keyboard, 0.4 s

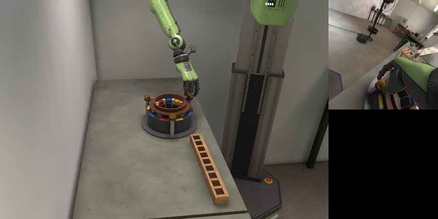R 124 610 1188, 2 100 0, 42 0 -91, 1, tips 1 36 124, 30 60 125, 6 45 69, -10 42 62. Base. Camera 725, 1 50 86, 100 -2 0

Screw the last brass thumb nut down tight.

> x1 thumb 7 0 -1 index -3 -2 -2
